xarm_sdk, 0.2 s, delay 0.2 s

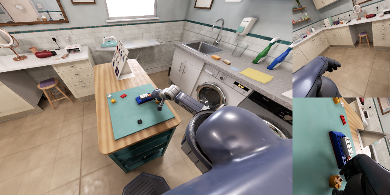R 482 -400 39, 16 -38 -91, 93 38 1, 22, tips 15 21 124, 15 72 126, 7 44 74, -10 40 66, -22 39 59. L 233 389 246, 35 -17 -92, -79 -58 -19, 96, tips 15 12 123, 21 -106 124, 4 -106 125, -13 -107 122, -28 -104 102. Base. Head -33 45. Camera 99 -45 591, 59 -38 -71, -55 -84 0
right.set_servo_cartesian([482.5, -399.6, 38.9, 179.5, 24.5, 112.1])
right.set_gripper_position(194)
right.move_thumb(15.0, 21.0, 124.3)
right.move_index(14.8, 72.4, 125.6)
right.move_middle(6.6, 43.5, 74.0)
right.move_ring(-9.6, 40.2, 65.6)
right.move_little(-21.5, 38.9, 59.5)
left.set_servo_cartesian([233.3, 389.1, 245.7, -168.2, -19.9, -57.8])
left.set_gripper_position(850)
left.move_thumb(15.0, 12.0, 123.1)
left.move_index(21.1, -105.6, 124.2)
left.move_middle(4.0, -106.2, 125.3)
left.move_ring(-12.6, -106.9, 121.5)
left.move_little(-28.2, -104.4, 102.2)
base.move(0.0, 0.0, 0.0)
head.move(-33.2, 45.3)

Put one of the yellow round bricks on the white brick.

right.set_servo_cartesian([482.2, -400.0, 33.3, 179.5, 24.5, 112.1])
right.set_gripper_position(18)
right.move_thumb(15.1, 26.6, 124.3)
right.move_index(14.9, 63.4, 125.6)
right.move_ring(-9.7, 39.8, 64.9)
right.move_little(-21.4, 39.0, 59.5)
